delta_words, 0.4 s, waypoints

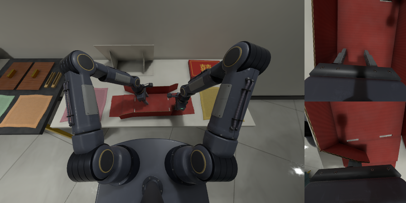R 168 756 383, -14 99 0, 0 0 100, 0. L -40 758 456, 34 94 0, 1 0 -100, 56. Base. Head 0 60. Camera 776, 0 87 50, 100 0 0

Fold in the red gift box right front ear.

R left 51 down 1 away 8 tipaway 0 L right 1 down 11 near 3 tipaway 0 open 1 E500500
